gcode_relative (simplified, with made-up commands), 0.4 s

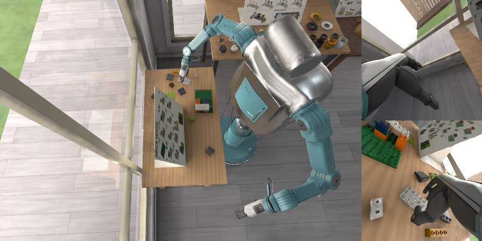R 253 -501 19, 0 0 -100, 80 60 0, 26, tips 16 18 107, 16 76 107, 7 43 74. L 400 439 282, 0 0 -100, -100 0 0, 96, tips 15 12 123, 21 -106 124, 4 -106 125. Base. Camera 648 279 1332, -15 -34 -93, -89 45 -2

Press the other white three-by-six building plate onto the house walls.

T1 G91 G1 X0.3 Y0.0 Z-14.3 A0.0 B0.0 C0.0 S26.4
